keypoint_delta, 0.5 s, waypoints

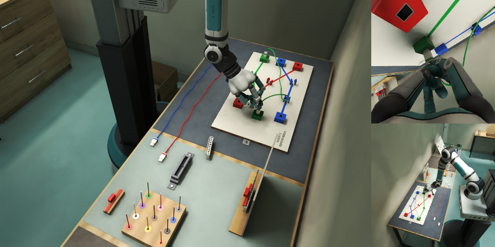R 263 724 768, 65 69 -33, 62 -73 -29, 21, tips 0 29 98, 8 -1 144, 6 -12 115, -5 -12 115, -9 -1 145. Base. Camera 1582, -1 73 68, 100 1 0

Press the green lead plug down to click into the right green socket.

R499511504498504502503498499t500499502i490502494m484497484r515499484l511503493 B500500500
